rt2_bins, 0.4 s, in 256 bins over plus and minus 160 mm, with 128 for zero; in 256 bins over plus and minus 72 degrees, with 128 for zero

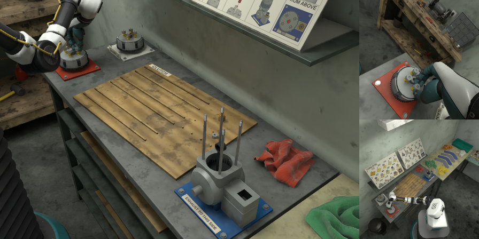R 525 -272 98, 0 0 -100, 48 87 0, 11, tips 14 33 124, 24 59 126, 6 60 125, -10 40 66, -22 39 59. Base. Camera -740 -844 759, 78 10 -61, 13 -99 0

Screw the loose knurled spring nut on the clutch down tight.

0 127 128 128 128 128 46 255 129 135 126 127 124 127 127 124 126 128 128 125 129 129 126 128 128 128
